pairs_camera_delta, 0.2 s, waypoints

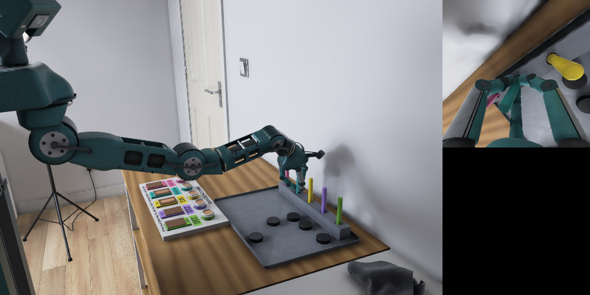R 261 128 1279, 27 83 49, -70 52 -49, 9, tips 0 -12 153, 12 7 153, -11 6 152. Base. Camera 618, -6 -94 -32

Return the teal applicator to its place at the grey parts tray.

position x=+0 y=+5 z=+2 rotation rx=+0.1 ry=+0.0 rz=-0.1 grip=-9 thumb thumb_x=-1 thumb_y=+7 thumb_z=-4 index index_x=-10 index_y=-1 index_z=-4 middle middle_x=+10 middle_y=-8 middle_z=-6 | base forward=+0 left=+0 turn_left=+0.0
